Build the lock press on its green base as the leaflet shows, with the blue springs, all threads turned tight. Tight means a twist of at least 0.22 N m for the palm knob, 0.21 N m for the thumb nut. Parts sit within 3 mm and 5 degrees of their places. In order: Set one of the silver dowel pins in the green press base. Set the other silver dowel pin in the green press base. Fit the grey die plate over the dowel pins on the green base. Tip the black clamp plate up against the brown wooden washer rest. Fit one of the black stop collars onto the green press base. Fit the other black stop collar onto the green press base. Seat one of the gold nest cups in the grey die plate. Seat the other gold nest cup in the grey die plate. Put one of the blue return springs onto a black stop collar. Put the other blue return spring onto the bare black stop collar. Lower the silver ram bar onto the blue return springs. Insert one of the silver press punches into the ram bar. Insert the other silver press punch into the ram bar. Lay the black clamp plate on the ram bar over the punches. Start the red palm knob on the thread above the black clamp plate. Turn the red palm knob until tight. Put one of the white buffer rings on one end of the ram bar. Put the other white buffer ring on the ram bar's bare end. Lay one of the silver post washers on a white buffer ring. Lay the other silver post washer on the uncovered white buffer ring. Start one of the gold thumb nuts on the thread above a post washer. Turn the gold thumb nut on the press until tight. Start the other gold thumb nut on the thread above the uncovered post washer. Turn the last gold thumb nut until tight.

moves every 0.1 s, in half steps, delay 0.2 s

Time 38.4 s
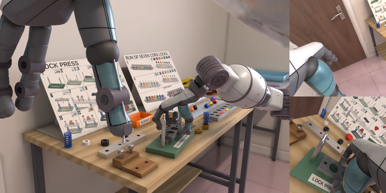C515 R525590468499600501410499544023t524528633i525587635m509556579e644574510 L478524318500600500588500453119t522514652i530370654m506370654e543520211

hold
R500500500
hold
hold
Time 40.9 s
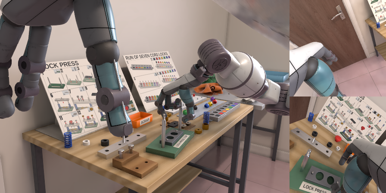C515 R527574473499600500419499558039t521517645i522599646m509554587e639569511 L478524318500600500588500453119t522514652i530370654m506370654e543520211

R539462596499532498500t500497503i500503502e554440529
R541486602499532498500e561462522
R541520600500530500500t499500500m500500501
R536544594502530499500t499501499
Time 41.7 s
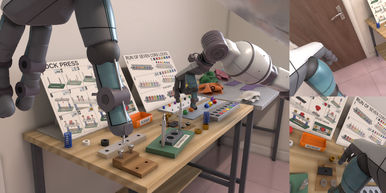C515 R541572508500600500452500588047t521512653i522604655m509555593e656557517 L479523318500600500588500453119t522514652i530370654m506370654e543520211

R503556507502514499500
R501538502502508499500
R500518500
hold
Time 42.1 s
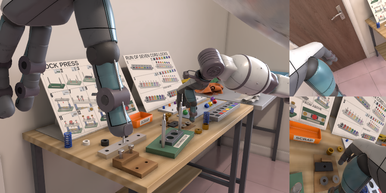C515 R543586512500600500464500593047t521512653i522604655m509555593e660562516 L478524318500600500588500453119t522514652i530370654m506370654e543520211

hold
R500500500
R500504500
R500514500
R499526498
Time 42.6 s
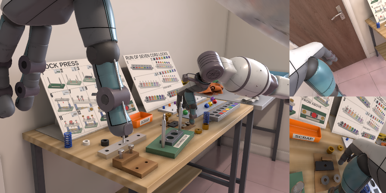C515 R543588512500600501465500594047t521512653i522604655m509555593e660563516 L478524318500600500588500453119t522514652i530370654m506370654e543520211

R497526499
R497520499
R497510497499500503500
R496504491
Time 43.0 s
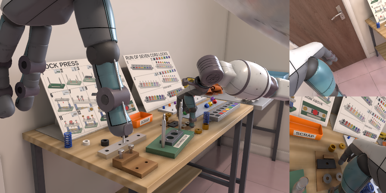C515 R543592512501600501465500594047t521512653i522604655m509555593e661564515 L478524318500600500588500453119t522514652i530370654m506370654e543520211

R493500488
R491500484i500499500
R491500484
R491500484
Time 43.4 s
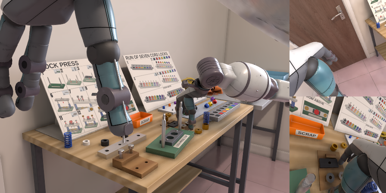C515 R542593510499600500465499594047t521512653i521605655m509555593e660565515 L479523318500600500588500453119t522514652i530370654m506370654e543520211

R491500484
R491500484
R493500483
R494500485
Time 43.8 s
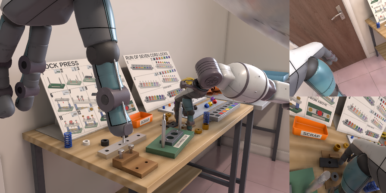C515 R540593507499600500465500594047t521512653i521604655m509555593e656567514 L479524318500600500588500453119t522514652i530370654m506370654e543520211

hold
R499500498
Re502492504
hold
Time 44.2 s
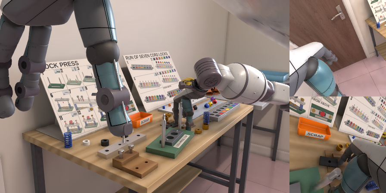C515 R539593504499600500465500594047t521512653i521604655m509555593e655568514 L478524318500600500588500453119t522514652i530370654m506370654e543520211

hold
hold
R501490502
R499482503502498499500i500498497
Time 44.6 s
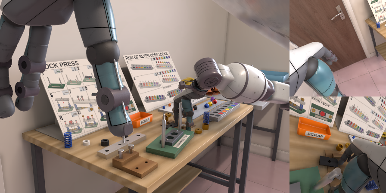C515 R539593504499600500465500594047t521512653i521604655m509555593e655567514 L478524318500600500588500453119t522514652i530370654m506370654e543520211

R495478504502490499500t501504494i501495491
R493484503500482500500t502509486i502493486
R490488507500478500500t503510481i503492484
R487492510500478500500t502508487i502491490
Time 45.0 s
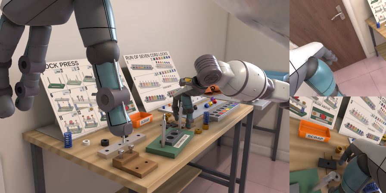C515 R538590505500600501460499592041t522515650i522599648m509555593e654566515 L478524318500600500588500453119t522514652i530370654m506370654e543520211

R483494512500476500500t501507494i501496496
R483496512498476501500i501497499
R485500511498476501500t499502499i500498500
R485502511500476500500
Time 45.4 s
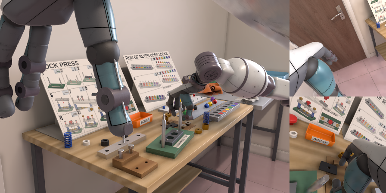C515 R535588507500600501444500583024t524527634i525590635m509555593e657563515 L478524318500600500588500453119t522514652i530370654m506370654e543520211

R487506510500478500500t500501500
R488510507501480502500t500502499i500498499m500500499
R493508505499488503500t501500500i500499500m499500500
hold
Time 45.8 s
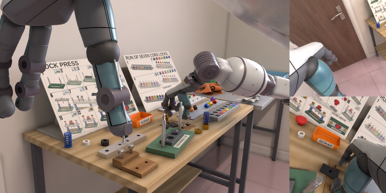C515 R532589509501600501433500574022t524528633i525588635m509555593e658563516 L478524318500600500588500453119t522514652i530370654m506370654e543520211

Rt500499500m500500501
R500500500500500500500
R500500500
R499502498
R489508496
R480516493e483506496
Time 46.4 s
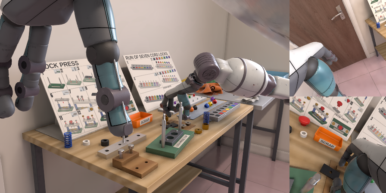C515 R532589509500600501430499571022t524528633i525587635m508555593e660563516 L478524318500600500588500453119t522514652i530370654m506370654e543520211

R475526493e481510495
R477532492e482512494
R484534494
R493526499
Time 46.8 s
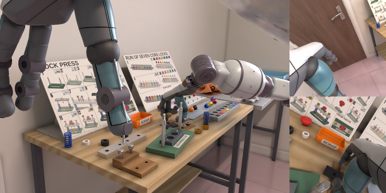C515 R529592508500600500430499571022t524528633i525587635m508555593e657564515 L478523318500600500588500453119t522514652i530370654m506370654e543520211

R500518500
R500510500
R500504500
Ri500501500
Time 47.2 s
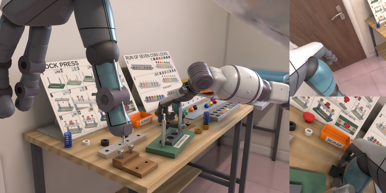C515 R527598508500600500430500571022t524528633i525587635m508555593e656566514 L478524318500600500588500453119t522514652i530370654m506370654e543520211

Rt500501500i500498500
Rt500505500i501495500
Rt500508500i501492500
Rt500510501i501490501
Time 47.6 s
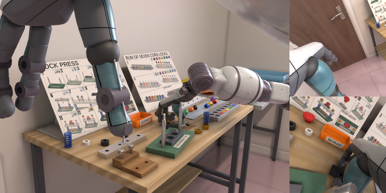C515 R527598508500600501430499571021t524529633i525586635m508555593e656567514 L478524318500600500588500453119t522514652i530370654m506370654e543520211

Rt500500501i500499500
Rt500497499m500500498
Rt501498498i500500498m500499496
Rt500501499i500497499
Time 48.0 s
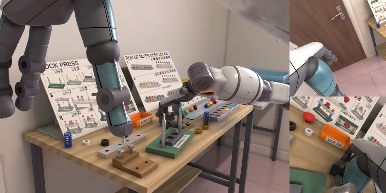C515 R527598508500600501430499571013t524534634i526581635m508555593e656566514 L479524318500600500588500453119t522514652i530370654m506370654e543520211

Rt500503499m500500496
Rm500500496
Rt500503500i500497500m500500496
R500500500m500500496
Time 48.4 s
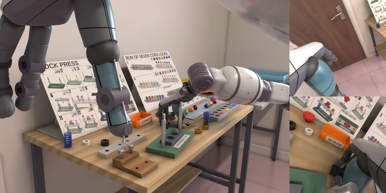C515 R527598508500600501430499571012t524534633i526580634m509554587e656567514 L479524318500600500588500453119t522514652i530370654m506370654e543520211

R500492500500498500500m500501497
R502482504500494500500
R501472517500484500500t501504499i501496499
R502470530500472500500i501495498m500500499
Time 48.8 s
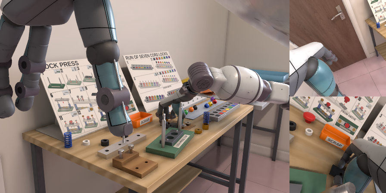C515 R527597508500600501429499571012t524534633i526579635m509555583e656566514 L478524318500600500588500453119t522514652i530370654m506370654e543520211

R503480542500466500500t501505498m500500498
R505494552500466500500t498507497m500501497
R503514547500472500500t497508496m500501497
R496530536499482503500
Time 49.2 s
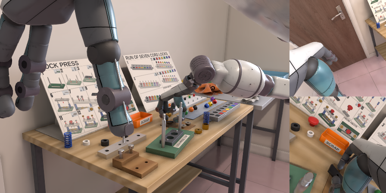C515 R528591514500600501415500553013t528532635i527575633m509555581e661561516 L479523317500600500588500453119t522514652i530370654m506370654e543520211

R494538527t495507498i500501501m500499500
R491540524500498500500t494507498m500499502
Rm500499503
Rt493511494m500500502
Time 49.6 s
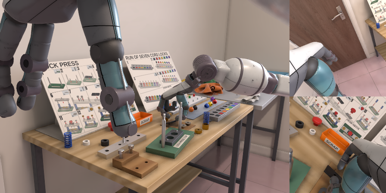C515 R530593516500600500411500546016t532529637i527575634m509555580e665561516 L479523317500600500588500453119t522514652i530370654m506370654e543520211

Rt493514492i500499499m500501500
Rm500501498
R489504515t495514494m500501497
Rt495513493i500501500m500500499
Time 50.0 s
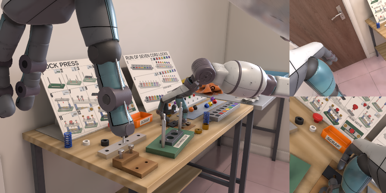C515 R529596516501600500411500546019t532526639i527574633m509556581e665561516 L479523317500600500588500453119t522514652i530370654m506370654e543520211

Rt495509495i499506501m500499506
Rt494506495i498510502m500500507
Rt494505495i498510501m500499510
Rt493506494i499506501m500500507
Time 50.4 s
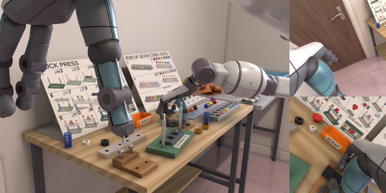C515 R529596517500600500411500546021t533525639i526578634m509555584e665561516 L479523318500600500588500453119t522514652i530370654m506370654e543520211

Rt492508493m500499505
Rt491510492
Rt490511492m500500501
Rt490513491
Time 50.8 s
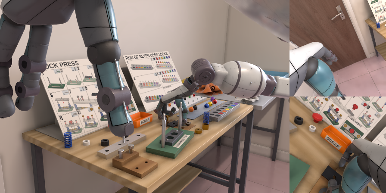C515 R529596517500600500411500546027t532522637i525586635m509554592e664562516 L479523318500600500588500453119t522514652i530370654m506370654e543520211

Rt489514491
Rt489515491
Rt488516490
Rt488518490
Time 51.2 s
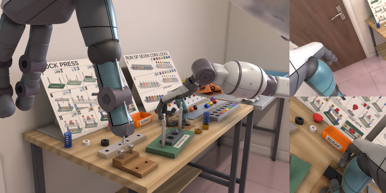C515 R529596516500600500411500546026t529523635i525586635m509554593e665562516 L479523318500600500588500453119t522514652i530370654m506370654e543520211

hold
Rt488518490
hold
Rt489518491
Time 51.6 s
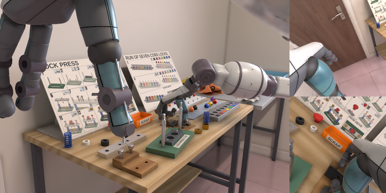C515 R529596516500600501411500546025t527524634i525586635m509554593e665562516 L479523317500600500588500453119t522514652i530370654m506370654e543520211

Rt489518491
Rt488518491
Rt490518491
hold
Rt492518491
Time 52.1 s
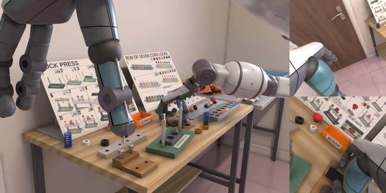C515 R530596516500600501412500547025t523524635i525586635m509554593e665562516 L479523318500600500588500453119t522514652i530370654m506370654e543520211

hold
Rt493518492
Rt494518492
hold
hold
Rt495518492
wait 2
Rt496519492
hold
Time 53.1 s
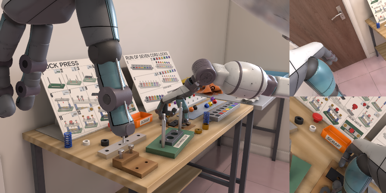C515 R529596516500600501412500547026t522523636i525586635m509554593e665562516 L479523318500600500588500453119t522514652i530370654m506370654e543520211

hold
hold
Rt496519493
hold
Rt497519493
hold
Rt497519493
hold
Rt497519493
hold
hold
Rt497519493
hold
Rt498519493
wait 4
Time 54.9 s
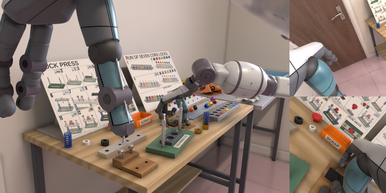C515 R529596517500600500411500546027t524523636i525586635m509554593e665562516 L479523318500600500588500453119t522514652i530370654m506370654e543520211

hold
hold
hold
Rt498519494
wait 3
Rt497515494i499506500
R488502512501498502500t498515494
Rt498515493
hold
R489502511500500500500t498515492
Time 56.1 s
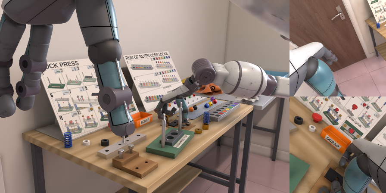C515 R529596517500600501411500546030t524522637i525591635m509554593e665561516 L479523318500600500588500453119t522514652i530370654m506370654e543520211

R489500511
R489488511t498515492
R488476512501498502500t498515492
R488470512501486502500t498515492
R488478512500474500500t496513496i499502503e498484505
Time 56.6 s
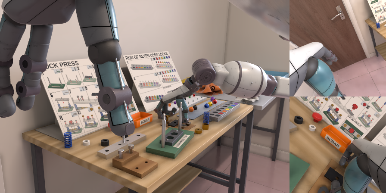C515 R529596517500600501411500546030t525522635i524592635m509554593e665561516 L479523318500600500588500453119t522514652i530370654m506370654e543520211

R492492508499466498500t495497510i498505508e502484506
R499486507500464500500t496483519i497507512
R501484508498464501500t499481518i498506514
R499484509498464501500t503485513
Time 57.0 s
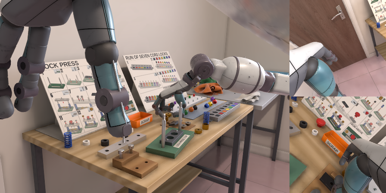C515 R527591519500600501404500528023t521531637i523596642m509554593e665558517 L478524318501600500588499453119t522514652i530370654m506370654e543520211

R498490510500464500500i500501505
R496494511500464500500t501497502i500503502
R497496512500466500500t500498500
R498498512500468500500t500499500
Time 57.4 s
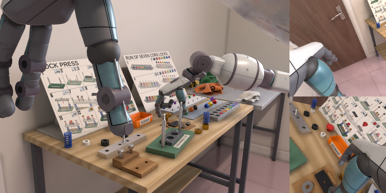C515 R527588521500600501400500503045t523513653i521602654m509554593e664557517 L478524318500600500588500453119t522514652i530370654m506370654e543520211

R499500507498480501500t499499500
hold
hold
hold
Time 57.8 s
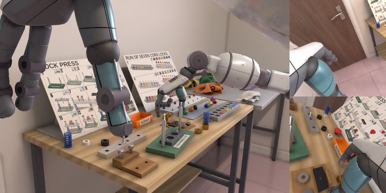C515 R527588523499600501401499485047t522512653i521604655m509554593e662558517 L478524318500600500588500453119t522514652i530370654m506370654e543520211

R506514498501500497500
R509528496
R507530497
R502520499
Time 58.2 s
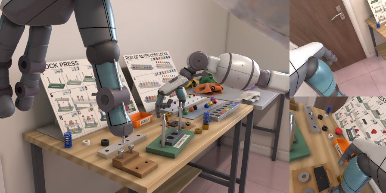C515 R528589522500600501401500485047t521512653i521604655m509554593e662558517 L478524318500600500588500453119t522514652i530370654m506370654e543520211

R496508495
R494502492
R492500486
R491500484
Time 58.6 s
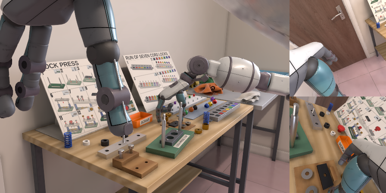C515 R528593521500600501401500485047t521512653i521604655m509554593e663559517 L479523318500600500588500453119t522514652i530370654m506370654e543520211

R490500481
R489500479e494498501
R489500479
R489500479
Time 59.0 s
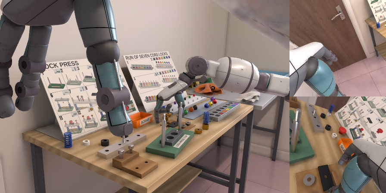C515 R526593518500600501401500485047t521511653i521604655m509554593e661560517 L479524318500600500588500453119t522514652i530370654m506370654e543520211

R490502481
R490500482
R492500486
R493500490
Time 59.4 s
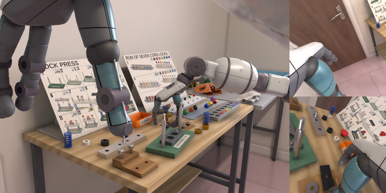C515 R524593514500600501401501485048t521511653i521604655m509554593e659560517 L478524318500600500588500453119t522514652i530370654m506370654e543520211

R498500494
R500498500
Rt501501500
hold
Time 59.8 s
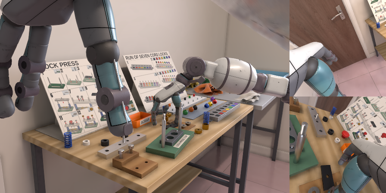C515 R523593512500600501401500485048t521511653i521604655m509554593e658561516 L478524318500600500588500453119t522514652i530370654m506370654e543520211

hold
R502490499500504500500
R502480499500508500500t500500499i500498498
R502476499501520502500t500504494i501495492
R504482500500530500500t501508486i502492487
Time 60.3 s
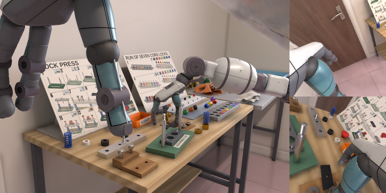C515 R523592512500600501401500486047t522512653i521604655m509554593e658560517 L478524318500600500588500453119t522514652i530370654m506370654e543520211

R508488499500536500500t502510482i503492484
R511490500500538500500t502508487i502492489
R513492499500538500500t501508493i501497494
R514494498500538500500t500505498i500497499
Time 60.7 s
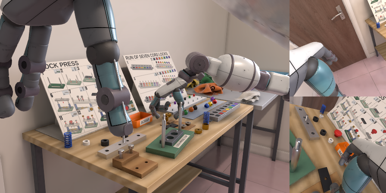C515 R524588512500600501400500504033t523521640i524594641m509554593e660559517 L478524318500600500588500453119t522514652i530370654m506370654e543520211

R514498498500536500500t500501499i501497500e512492502
R514500498500536500500i500497500
R514500498502536499500t500501500
R515504496502538499500i500498499m500500499
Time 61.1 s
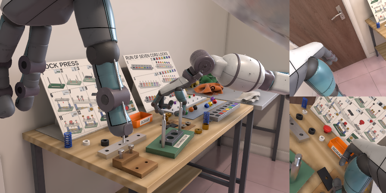C515 R527587512500600500406500534023t524528633i525589635m509554593e663558517 L478523318500600500588500453119t522514652i530370654m506370654e543520211

R514504496500538500500i500499500m500500501
R513506499500536500500i500501500m500500501
R509510501502534499500i500501500
R506512499502532499500
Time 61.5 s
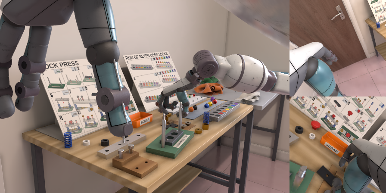C515 R529587511499600500417499555021t524529633i525587635m509554593e662559517 L478524318500600500588500453119t522514652i530370654m506370654e543520211

R504508498502520499500
hold
hold
R500500500499500498500
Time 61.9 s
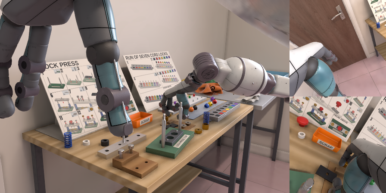C515 R531589511499600501430499572021t524529633i525588635m509554593e660561516 L478524318500600500588500453119t522514652i530370654m506370654e543520211

hold
hold
R492508492
R485518485
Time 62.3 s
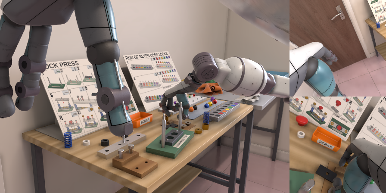C515 R531589511500600501430500572021t524529633i525588635m509554593e660561516 L478524318500600500588500453119t522514652i530370654m506370654e543520211

R481528482
R483532486
R490532491e497506499
R496528495e502504499
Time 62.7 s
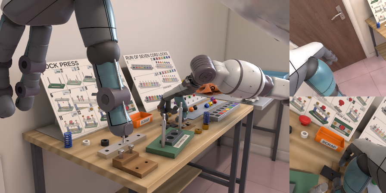C515 R529592509500600501430500572021t524529633i525588635m509554593e657563515 L479524318500600500588500453119t522514652i530370654m506370654e543520211

R500518500
R500510500
R500504500
Ri500500501
